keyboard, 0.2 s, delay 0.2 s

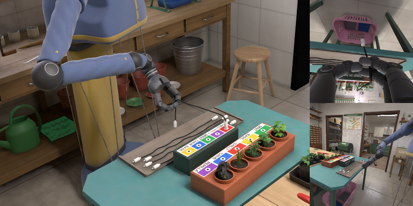R 17 1029 1837, 48 74 -47, 70 0 72, 0, tips 0 -8 158, 15 3 159, -15 3 160. Base. Camera 1878, -3 47 88, 100 7 0

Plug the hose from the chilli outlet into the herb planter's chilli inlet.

> f10 w1
